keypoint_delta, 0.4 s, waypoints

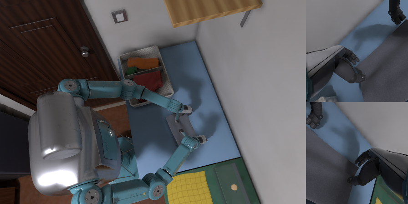R 184 1192 194, -14 99 -5, 94 15 31, 52, tips 15 13 125, 21 80 125, 4 81 125. L 117 1195 377, -15 99 -5, -94 -16 -31, 50, tips 15 -15 125, 21 -80 126, 4 -80 126. Base. Camera 2044, -7 93 37, 100 7 0

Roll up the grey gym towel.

R472471493482504495545501516t500483500i500516500m500516500 L476471490480503493546502515t500518500i500483500m500483500 B500500500
